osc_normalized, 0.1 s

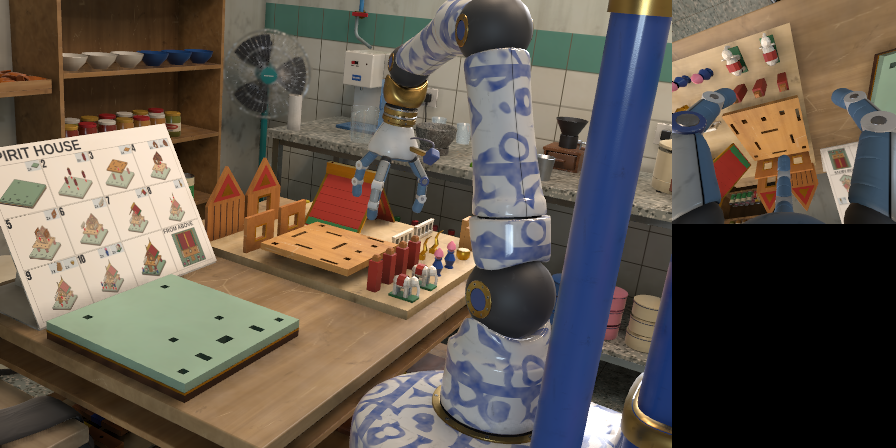R 404 -282 191, 10 1 -100, 71 70 8, 117, tips 0 -67 147, 58 33 147, -58 33 147. Base. Camera -197 866 555, 49 -81 -30, -84 -54 8

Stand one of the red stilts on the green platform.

[0.000, 0.000, -0.044, 0.000, 0.000, 0.000, -0.44, 0.000, 0.010, 0.000, -0.015, -0.009, 0.000, 0.015, -0.009, 0.000, 0.000, 0.000, 0.000]
